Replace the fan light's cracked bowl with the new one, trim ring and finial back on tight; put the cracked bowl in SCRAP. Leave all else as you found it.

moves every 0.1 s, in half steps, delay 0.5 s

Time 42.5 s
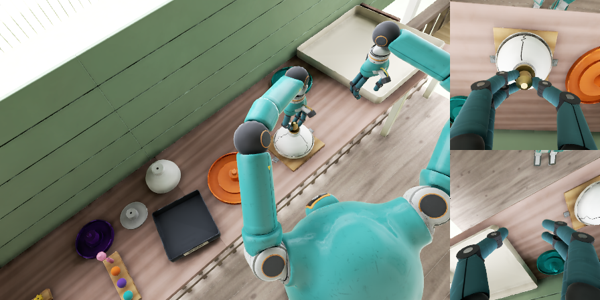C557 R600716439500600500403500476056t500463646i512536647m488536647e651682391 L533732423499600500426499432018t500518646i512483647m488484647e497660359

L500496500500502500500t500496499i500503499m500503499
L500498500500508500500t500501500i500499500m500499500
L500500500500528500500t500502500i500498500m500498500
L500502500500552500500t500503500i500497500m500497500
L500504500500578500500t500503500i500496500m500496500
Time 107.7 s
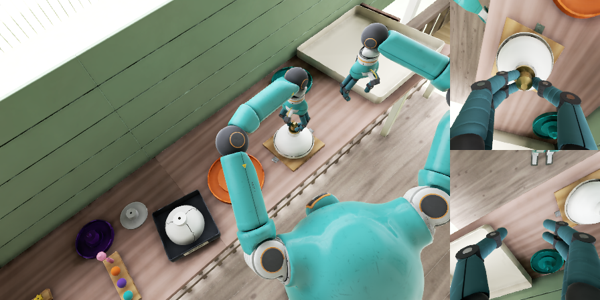C557 R591716437500600500403500476059t500461646i512538647m488537647e646681393 L533733423500600500419500559018t500518645i512484647m488484646e482675368

L497498499500606500500
L497498499500606500500
L497498499500608500500
L497498499500608500500
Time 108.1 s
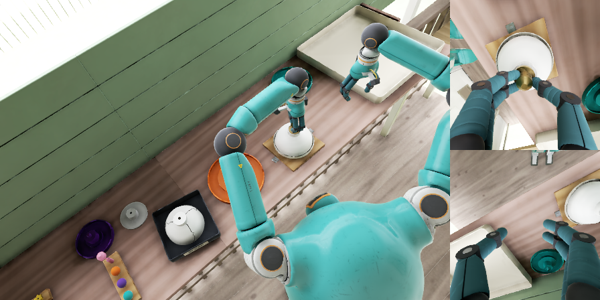C557 R591716437500600500403500476059t500461646i512538647m488537647e646681393 L533733423500600500486500599017t500519645i512484647m488484646e481679370

L497498499500606500500
L497498499500606500500
L497498499500606500500e499508503
L498498501500606500500
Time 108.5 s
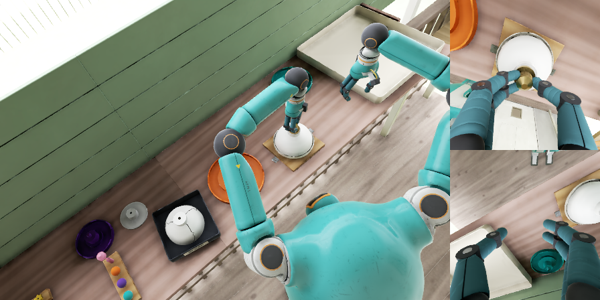C557 R591716437500600500403500476059t500461646i512538647m488537647e646681393 L533733423500600500561500579017t500519645i512484647m488485646e480683372

L498498501500606500500
L498498501500606500500
L498498501502606499500
L498498501502606499500
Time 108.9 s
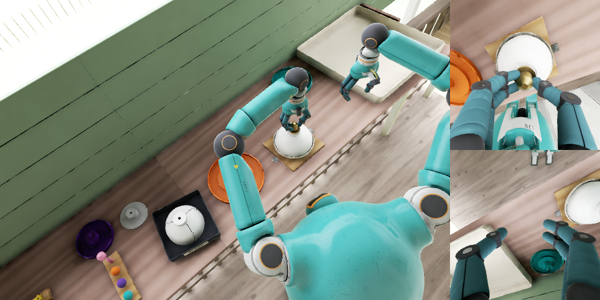C557 R591716437500600500403500476059t500461646i512538647m488537647e646681393 L533734423500600500599500511017t500519645i512484647m488485646e479687373

L498498501500606500500
L498498501500606500500
L498498501500606500500
L498498501500606500500
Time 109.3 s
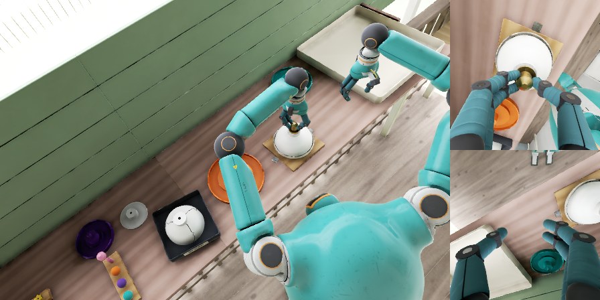C557 R591716437500600500403500476059t500461646i512538647m488537647e646681393 L533734422500600499583499444017t500519645i512484647m488485646e479689374

L500498500500582500500
L500498500500546500500
L500498500500524500500
L500498500500520500500
